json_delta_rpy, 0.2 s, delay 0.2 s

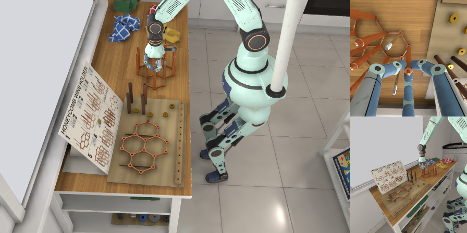R 426 -46 150, 0 -1 -100, 62 78 -1, 10, tips 0 -13 146, 11 6 145, -12 6 145. Base. Camera 570 1184 1189, -14 -65 -75, -99 15 6

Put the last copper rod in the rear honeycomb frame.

{"arm": {"position": {"x": -0.5, "y": 0.0, "z": -1.4}, "grip": 0.00}}
